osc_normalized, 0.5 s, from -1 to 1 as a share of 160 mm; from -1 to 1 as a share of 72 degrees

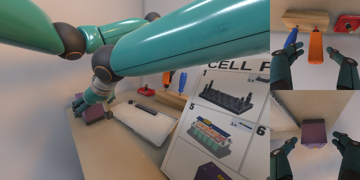R 360 351 86, 18 68 -71, -96 26 0, 97, tips 0 -58 146, 12 56 147, -12 56 147. L 699 181 197, 55 -17 -82, 28 96 -1, 62, tips 0 40 145, 12 -39 146, -12 -39 146. Base. Head 33 20. Camera 186 51 267, 79 51 -34, 54 -84 0

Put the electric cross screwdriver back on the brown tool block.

[0.000, 0.000, 0.000, 0.000, 0.000, 0.000, -0.55, 0.000, 0.000, 0.000, 0.000, 0.000, 0.000, 0.000, 0.000, 0.000, -0.163, 0.051, 0.318, 0.002, 0.006, 0.001, 0.01, 0.000, 0.000, 0.000, 0.000, 0.000, 0.000, 0.000, 0.000, 0.000, 0.000, 0.000, 0.000, 0.000, 0.000]
